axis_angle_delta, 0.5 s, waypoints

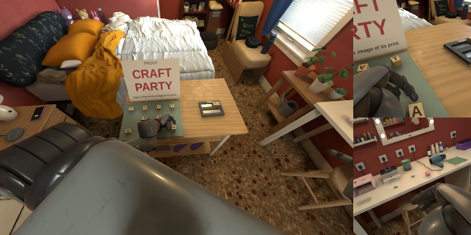R 420 -409 1080, 76 -4 -65, -10 -99 -6, 96, tips 17 -13 122, 29 106 123, 6 107 125, -18 107 121. L 392 202 831, 18 -47 -87, -86 -50 9, 22, tips 17 -20 124, 26 -73 125, 6 -43 75, -13 -40 66. Base. Head 27 58. Camera 111 32 1449, 48 25 -84, 46 -89 0

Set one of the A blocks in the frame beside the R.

right position: 0.0 0.0 0.0
left position: 0.0 0.0 -0.1; rotation: -0.43 0.72 0.55 0.1; gripper: 1.5; thumb: 0.0 -0.5 0.0; index: 0.0 0.5 0.0; middle: 0.0 0.0 0.0; ring: 0.0 -0.1 -0.1
base: 0.0 0.0 0.0
